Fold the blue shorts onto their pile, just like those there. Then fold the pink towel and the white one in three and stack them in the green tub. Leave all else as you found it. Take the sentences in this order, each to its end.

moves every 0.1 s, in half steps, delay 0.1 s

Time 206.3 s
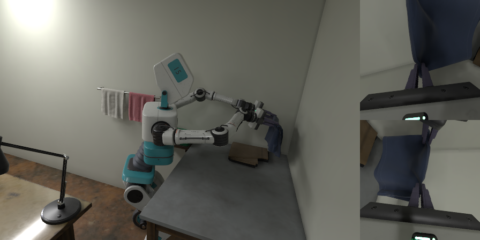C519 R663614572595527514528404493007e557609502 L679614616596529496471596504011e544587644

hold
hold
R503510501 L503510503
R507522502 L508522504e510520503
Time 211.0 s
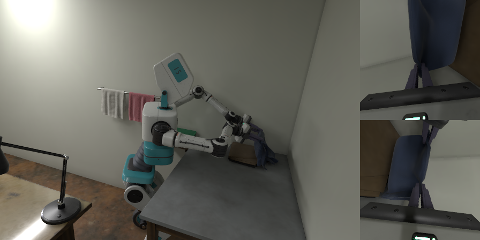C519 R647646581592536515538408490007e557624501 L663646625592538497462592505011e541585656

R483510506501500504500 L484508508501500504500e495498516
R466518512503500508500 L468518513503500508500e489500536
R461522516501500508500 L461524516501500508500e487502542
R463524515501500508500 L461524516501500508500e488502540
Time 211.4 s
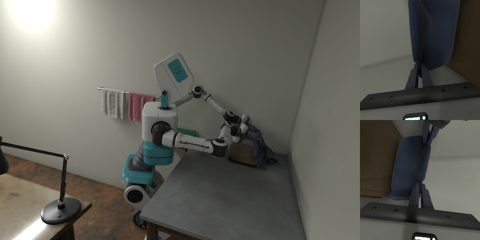C519 R643649583591539516541409489007e557625501 L658649627591542497458591506011e540585660

R474516509502500506500 L474514509e492502526
L491506503e498500507
R500502500 L500502500501498502500e499500498
Le501500497
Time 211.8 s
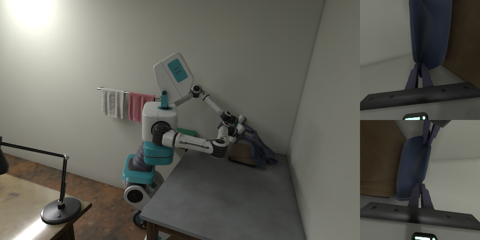C519 R638652584589542516544411489007e557626501 L654652628589545497456589506011e538585665

L500500500500500500500
hold
hold
hold
hold
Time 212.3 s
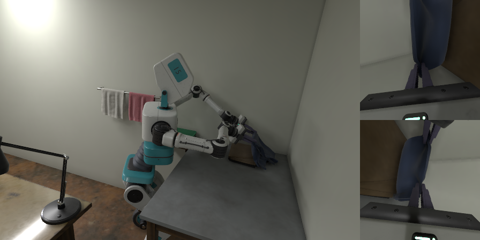C519 R639652584589542516544411489007e557626501 L654652628589545497455589506011e538585665

hold
L503498501
R502498499 L504498501 B499500500
R506498500 L506500500 B497500500
R511498501 L511500501 B494500500
R515500501 L516500503 B492500500
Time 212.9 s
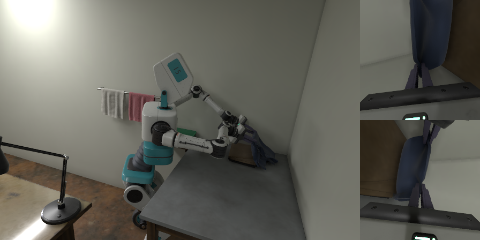C519 R639652584589542516544411489007e557626501 L654652628589545497455589506011e538586665

R519500500 L518500502 B491500500
R522500501 L522500501 B489500500
R525498500 L526500502 B488500500
R526498502 L526498502 B486500500
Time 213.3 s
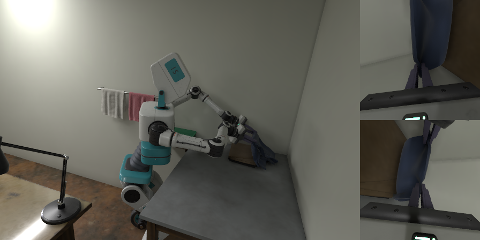C519 R639652584589542516544411489007e553626503 L654652628589545497455589506011e535587662

R528500503 L528498501 B485500500
R528500503 L530500502e511508471 B485500500
R530498500 L532498502e512510468 B485500500
R532498502 L532498502e513518476 B484500500
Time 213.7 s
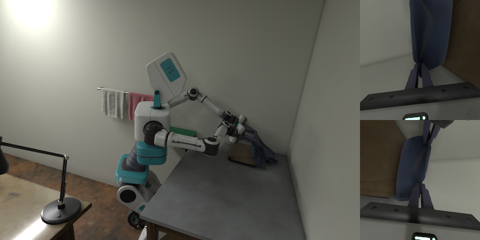C519 R639652584589542516544411489007e547626505 L654652628589545497455589506011e532589657

R532498502 L530500502e512522481 B484500500
R530498500 L530500502e512524481 B485500500
R528500501 L530498502e513526483 B486500500
R526500502 L528500501e511526483 B486500500
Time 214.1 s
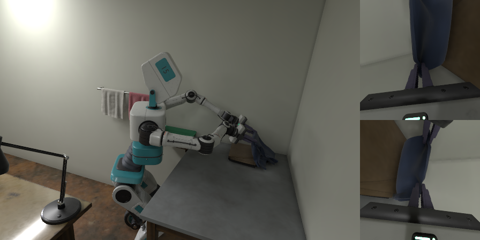C519 R639652584589542516544411489007e541625509 L654652628589545497455589506011e528593651

R524498502 L526498502e509526484 B487500500
R522498501 L523498500 B489500500
R519500500 L519500500 B491500500
R515500501 L516500503 B492500500
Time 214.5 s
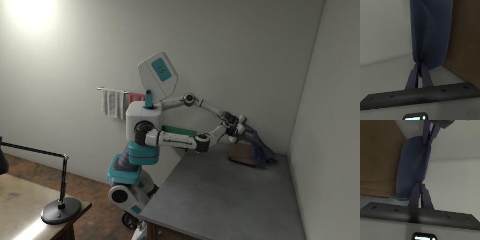C519 R639652584589542516544411489007e536625512 L654652628589545497455589506011e524599648

R511498501 L511498502 B494500500
R506498500 L507500502 B496500500
L506500500
hold
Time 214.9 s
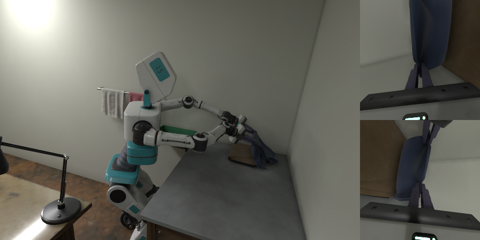C519 R639652584589542516544411489007e533625513 L654652628589545497455589506011e523603647

L500500500
hold
R500500500
hold
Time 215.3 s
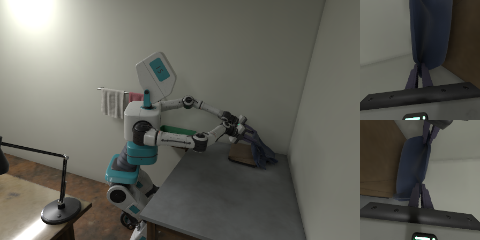C519 R639652584589542516544411489007e533625514 L654652628589545497455589506011e523604647

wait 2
R487508505501500504500 L487508505501500504500
R474518509502500506500 L474518509500500506500e493484528
R468520511502500506500 L468520513501500508500e490488539
R469522508503500508500 L468522511501500508500e488490540
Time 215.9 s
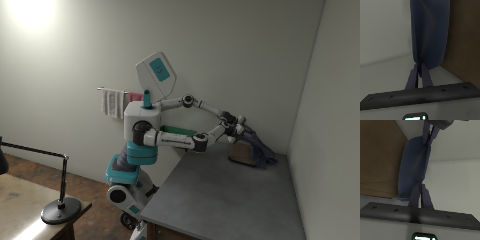C519 R636654585588544516546412488007e533626513 L651654629588547497453588506011e522602649

R469522508503500508500 L467520509503500508500e491492535
R468522511501500508500 L470520510503500508500e491498535
R470520510501500508500 L470520512500500506500e491502537
R472520512503500508500 L472520512500500506500e491506535
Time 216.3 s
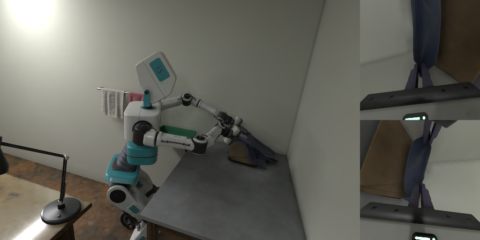C519 R629658587586548517551415487007e533627511 L645658631585552498448585507011e520600657

R474520509503500508500 L472520510500500506500e492508532
R472518510502500506500 L472520510502500506500e494512532
R472520510502500506500 L472520512502500506500e492514532
R474520511502500506500 L476518510500500506500e495516527
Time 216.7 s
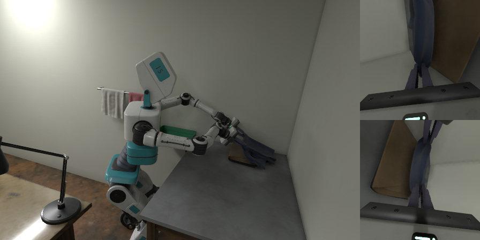C519 R623663589583552517555418486007e532629511 L638663633583556498444583507011e518602665

R485512505 L485510505e495508516
R494502502 L494504502501500502500e499504504
hold
hold
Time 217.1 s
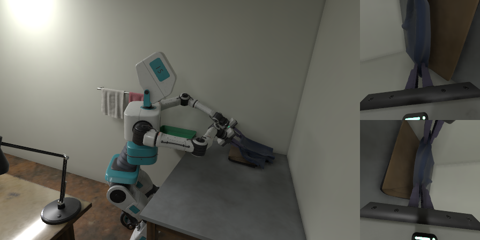C519 R619666590582554517557419485007e532630511 L635665635581558498442581508011e516604669

hold
hold
R491506503501500504500 L491506503501500504500
R482514508502500506500 L482514508502500506500
R479518512503500508500 L479516512500500506500
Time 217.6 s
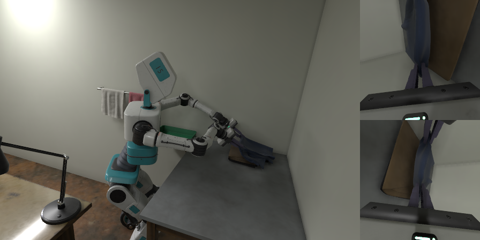C519 R619666591582555518558420485007e532630511 L634666635580560498441580508011e516604669

R478518510501500508500 L479518512501498508500
R478518510501500508500 L478518510501500508500
R478518510503498508500 L478516510503500508500
R476518510503498508500 L476516510503500508500
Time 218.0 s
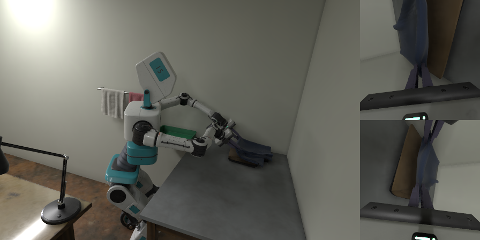C519 R614670593578559518562423484007e532631511 L630670637577564498437577508011e515604672

R475516508503500508500 L475516508501500508500
R474516511503500508500 L474518511501500508500
R477514512502500506500 L477516512500500506500
R484508508501500504500 L485510505501500504500
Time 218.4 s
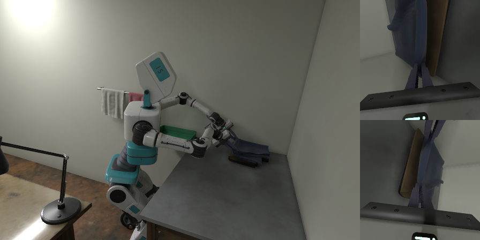C519 R609674595575563519566427483007e532633511 L624674639573568499432573509011e513603675

hold
hold
hold
R500500500
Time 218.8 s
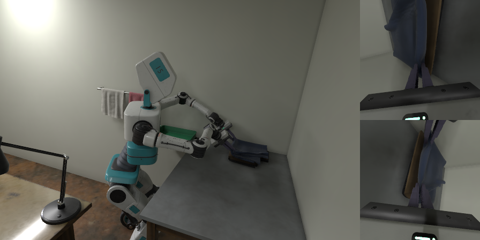C519 R607675596574564520567428482007e532633512 L623675640572569499431572509011e513603676

hold
R498502501 L496502501
R492504503 L492504503
R494500502500500500525 L495500504500500500521
R504492499 L505490502
R497484499500500500527 L501484502500500500523
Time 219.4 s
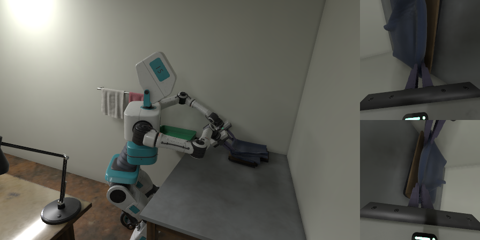C519 R606675596574564520567428482007e532633512 L622675640572569499431572509011e512603677

R479482501 L480482503
R466482501 L466482505
R468486498 L467484503
R473488496 L473488501
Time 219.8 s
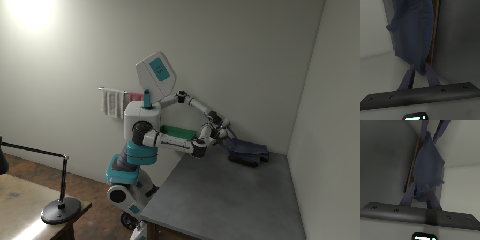C519 R602672596574564520567428482034e532632511 L618671641572569499431572509034e510600679

R477488495 L477488500
R478486493502500506503 L477484495500500506500
R482480489503500514500 L483480489501498515503
R487476486505500520504 L487476481503500520504
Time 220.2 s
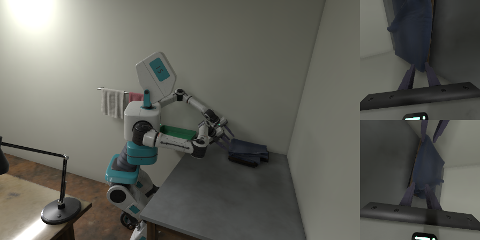C519 R597669595573565520568429482034e532631508 L613669641571570499430571509034e506598682

R488474485505500521500 L487474479503500522500
R488472485505500521500 L487472479503500520506
R487472487505500520500 L485474482503500520500
R490480489503500516500 L488480485503500516500
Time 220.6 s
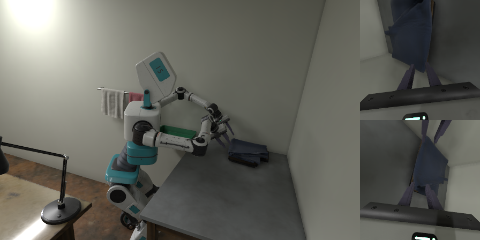C519 R594663592562575523578441480038e532627506 L610663636560580501420559510040e509593677

hold
R499498498501500502503 L499498498501500502500
hold
R500500500
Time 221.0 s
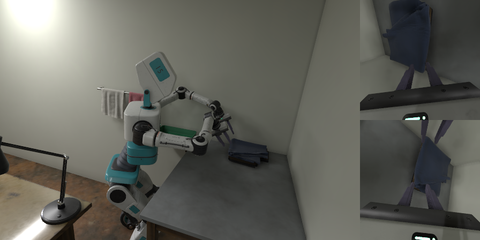C519 R593660590557579524582447479038e532625505 L608660634554584502416553511040e510592674

hold
hold
hold
hold
B497500500
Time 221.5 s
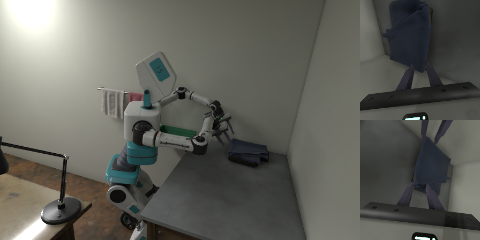C519 R593660590557579524582447479041e532625505 L608660634554584502416553511040e510592674

B488500500
B476500500
B463500500
B452500500
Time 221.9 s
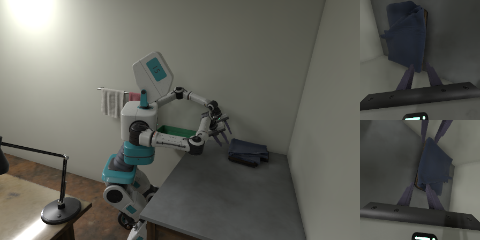C519 R586661590557579524582447479041e527625504 L602661634553584502416553511040e505592674

R498498501 B444500500
B439500500
L500500500 B437500499
B438500499
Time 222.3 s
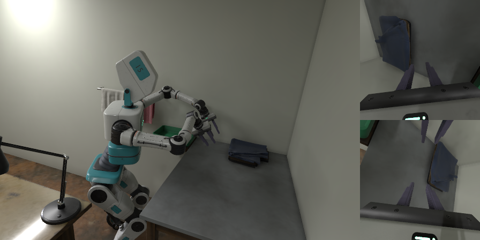C519 R561660588557579524582447479041e504625503 L576660632554584502416553511040e482592672

B441500500
B447500500
B456500500
B467500500
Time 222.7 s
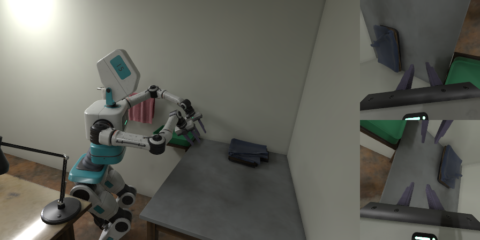C519 R536660587557578524582447479041e478625501 L551660630554584502416553511040e456592670

B478500500
hold
B499500509
B501500526
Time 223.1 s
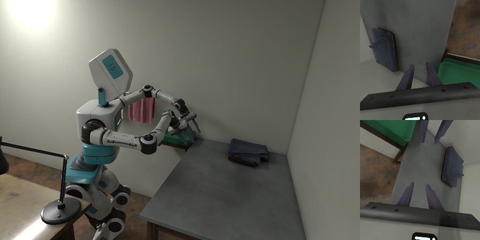C519 R528660586557578524582447479041e467625500 L543660630554584502416553511040e445592670

R499500504 L499500503 B500500543
L498498505 B500500555
B500500560
B499500557
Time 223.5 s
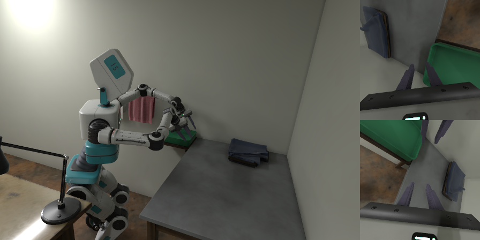C519 R525660608553579532584447490041e475625512 L534660653553584509415553499040e434592677

R500500500 B499500547
B500500531
R501500497 L501500497
R502500495 L502500495
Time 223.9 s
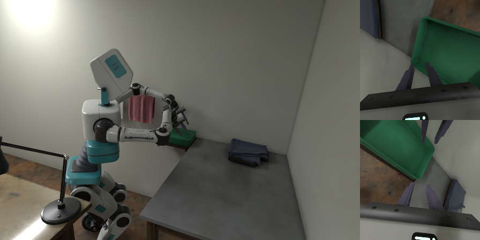C519 R519660626549579538585447501041e483625527 L523660673552584515416553489040e418592685

hold
R500500500
hold
hold
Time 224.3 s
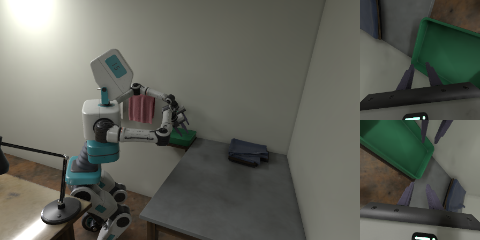C519 R519660625549579538585447500041e483625527 L523660671551584515416553489040e418592684

hold
R493494486508502504500 L486496490486496496500
R486490471517502507500 L469492479473494495503
R483486463520502510500 L462488475468492492500
R483486463520504510503 L464488474466492493504
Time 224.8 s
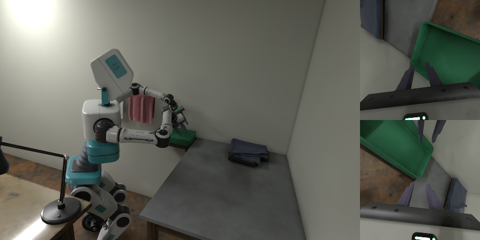C519 R518659622547577542586449497041e483626521 L520659669553584509418554482040e414592688

R482488466520504510500 L466490476466494493500
R483488468520502510504 L466488476468494492500
R484488465518502511500 L464488474468492494500
R484488465518504511500 L464488476466492495500
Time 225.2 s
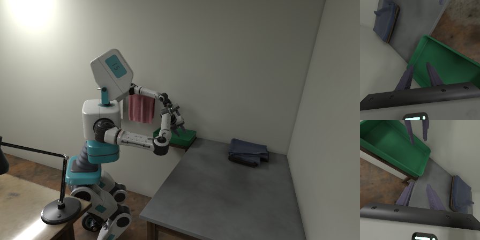C519 R514656614543573553589457487045e482631508 L513657664559580491423552464044e403595697

R484486465520504508500 L464488476466492493500
R484488465520502508503 L464488476466494493504
R484486465520502510500 L466486476468494494500
R484486465518502511500 L467486478468492494505e452520521
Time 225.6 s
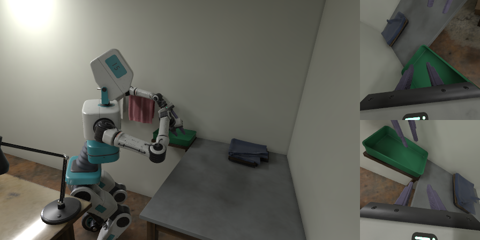C519 R511653606539568562592466479048e478634495 L505654658564573475428545447044e392600704

R484486465518504511500 L465486478466492493500e451518517
R484486465520504510500 L465486478468494492500e447526518
R486486465520502508500 L465486478468494492500e450528515
R486486465520502508503 L465486478468492494500
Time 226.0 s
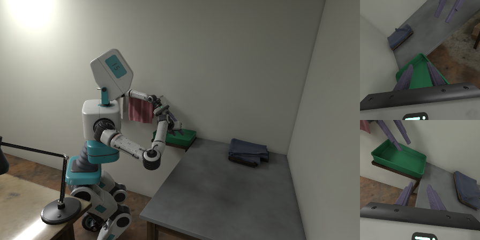C519 R507650598536561571593477472048e472637482 L497651653570561463434535433049e381605708

R484486465520502510500 L465486478466492495503
R484486465520504510505 L465484478466494493504
R486486465520504508500 L466484480468494492500
R485486463518502509500 L466484480468492492500
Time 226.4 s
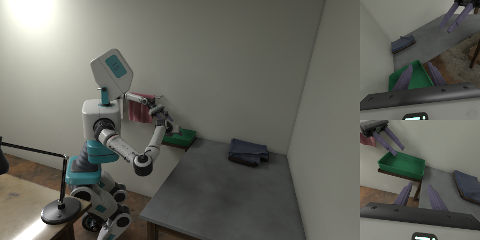C519 R504647591534552578594488467053e463637469 L490647649575546454440520423053e370611710

R483484463518502511500 L465484478468492492500
R484484465520502510500 L464484481468494492500
R486486465520502510500 L464484481468494494500
R486486467518502509503 L468484481470494493503
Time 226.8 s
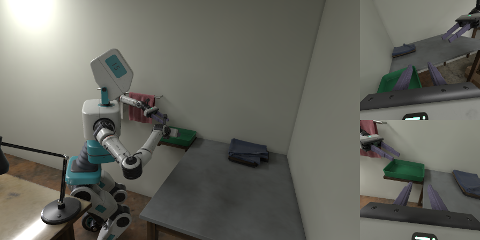C519 R501644583532542585594500465053e452634458 L482644644581529449446504416053e359616710

R490490478512502504500 L481490488482496496500
R497498492
L501500497498500501500
hold
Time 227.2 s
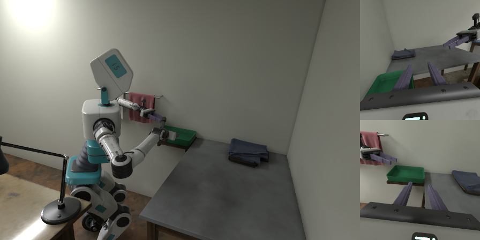C519 R499641578532536588593506463056e445629452 L477642642583519448448494415054e354619709

hold
hold
L500500500
B500500505
B500500514
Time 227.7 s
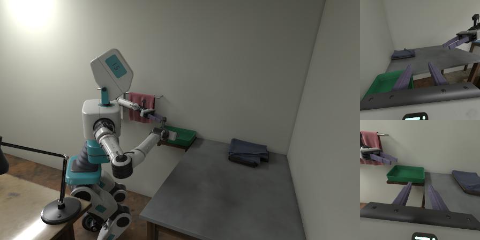C519 R499642578532536588593507464056e445629452 L477642642583519448449493415056e354619709

B500500525
R501500502 L499500503 B500500536
B500500545
R499500503 B500500553
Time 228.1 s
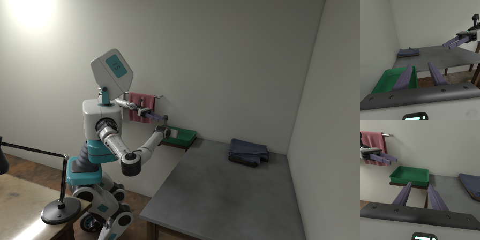C519 R498642589524536590596507472056e453629457 L471642651588519456456493410056e344619707

B500500560
B500500567
L498500501 B500500572
B500500576
